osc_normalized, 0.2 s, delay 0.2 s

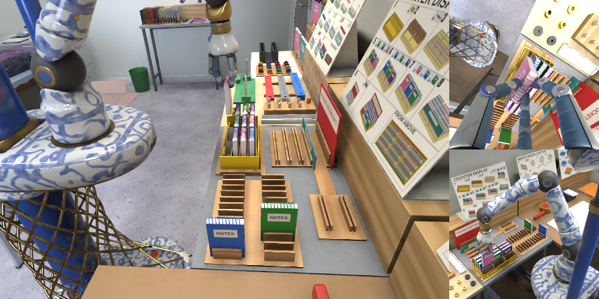R 435 237 197, 6 -1 -100, 100 -3 6, 19, tips 0 -15 148, 15 11 148, -15 11 148. Base. Camera 498 -624 507, -9 83 -55, 100 6 -6

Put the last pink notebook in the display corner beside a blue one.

[-0.001, 0.007, -0.043, 0.000, 0.000, 0.000, 0.94, 0.000, 0.000, 0.000, 0.000, 0.000, 0.000, 0.000, 0.000, 0.000, 0.000, 0.000, 0.000]
